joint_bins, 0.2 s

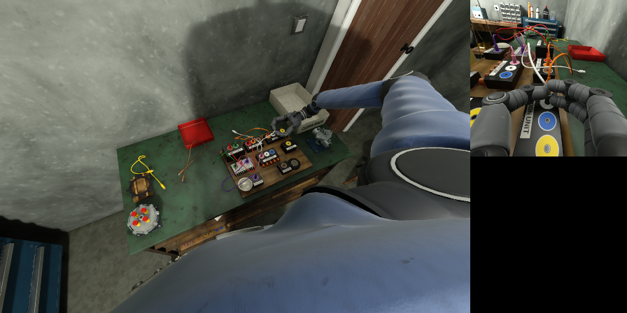R joints 58 59 -106 57 -27 77 106, 667 -524 898, 1 94 -33, 100 0 3, 0, tips 0 -11 160, 15 6 158, -15 13 162. Torso joints 943. Base. Head -24 58. Camera 114 -32 1744, 49 -21 -85, -40 -92 0

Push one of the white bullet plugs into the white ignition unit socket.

128 128 128 128 128 128 128 0 128 128 128 128 128 128 128 128 128 128 128 128 128 128 128
